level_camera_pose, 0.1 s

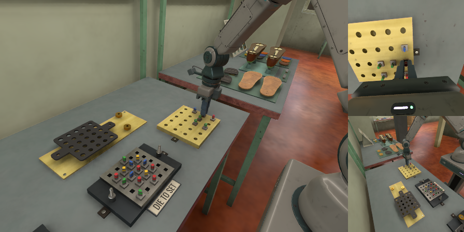R 162 407 667, 0 100 0, 54 0 84, 8. Base. Camera 448, 5 55 83, 100 -9 0
R540602417500600500554500584008 B500500500

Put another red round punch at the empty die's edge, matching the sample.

R540601417500600500554500584000
